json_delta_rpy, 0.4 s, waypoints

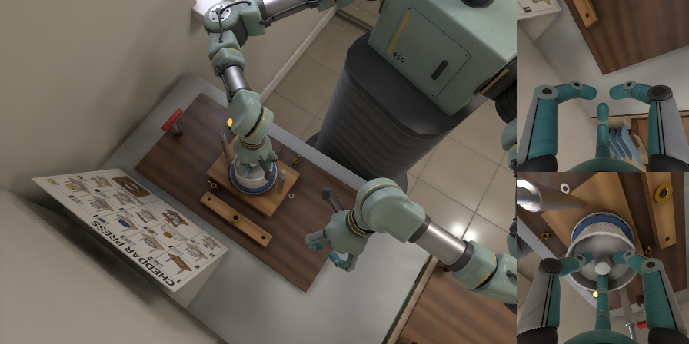R 489 -118 119, 0 -1 -100, 74 -67 1, 36, tips 0 -26 147, 22 13 147, -23 13 147. L 510 178 201, 32 -3 -95, -90 -32 -29, 22, tips 0 19 132, 16 -9 132, -16 -9 132. Base. Camera 705 174 1031, -22 -27 -94, -78 63 0

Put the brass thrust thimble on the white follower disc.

{"right": {"position": {"x": -6.3, "y": -7.8, "z": 50.0}, "rotation": {"roll": 1.2, "pitch": -6.3, "yaw": -0.1}, "grip": 0.34, "thumb": {"thumb_x": 0.0, "thumb_y": -6.0, "thumb_z": 0.0}, "index": {"index_x": 5.0, "index_y": 3.0, "index_z": 0.0}, "middle": {"middle_x": -5.0, "middle_y": 3.0, "middle_z": 0.0}}, "left": {"position": {"x": 0.7, "y": -0.2, "z": -0.6}, "rotation": {"roll": -0.1, "pitch": 0.3, "yaw": 0.1}, "grip": 0.16, "thumb": {"thumb_x": 0.0, "thumb_y": 0.1, "thumb_z": -0.1}, "index": {"index_x": 0.3, "index_y": -0.1, "index_z": 0.2}, "middle": {"middle_x": -0.3, "middle_y": -0.1, "middle_z": 0.2}}, "base": {"forward": 0.3, "left": 0.3, "turn_left": 0.0}}
